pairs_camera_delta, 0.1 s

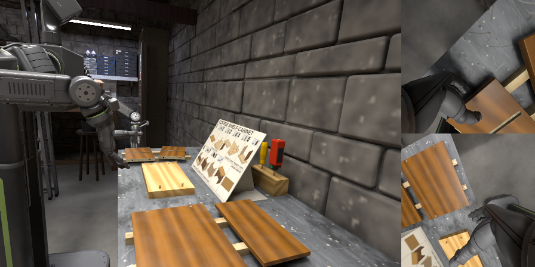R -195 47 639, 62 33 71, -35 93 -12, 81, tips 13 -10 103, 18 89 104, 3 90 105, -11 90 102, -24 88 86. L -390 82 1400, 29 59 -76, 19 -81 -56, 50, tips 13 -8 104, 18 -71 106, 4 -71 105, -10 -71 102, -23 -72 92. Base. Camera 406, 5 -98 -19

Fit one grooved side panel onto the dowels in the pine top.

R: position x=+0 y=+0 z=+0 | L: position x=+8 y=+8 z=-21 rotation rx=+0.1 ry=-0.1 rz=+0.0 grip=+1 thumb thumb_x=+0 thumb_y=+0 thumb_z=+0 index index_x=+0 index_y=+0 index_z=+0 middle middle_x=+0 middle_y=+0 middle_z=+0 ring ring_x=+0 ring_y=+0 ring_z=+0 | base forward=+0 left=+0 turn_left=+0.0
